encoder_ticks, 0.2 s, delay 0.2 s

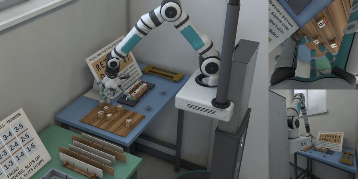R joints -23 31 109 -15 34 -53, 569 178 112, 16 -9 -98, 5 100 -8, 34, tips 0 -25 147, 113 -37 129, 15 20 147, -15 21 147, -113 -36 129. Torso joints 754. Base. Camera -392 1678 1220, 41 -76 -51, -88 -47 -1
1786,2402,3283,1880,2439,1448,34,0,-25,147,113,-37,129,15,20,147,-15,21,147,-113,-36,129,754,0,0,2048

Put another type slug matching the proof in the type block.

1832,2493,3180,1917,2422,1274,35,0,-25,147,113,-37,129,15,20,147,-16,21,147,-113,-36,128,754,0,0,2048
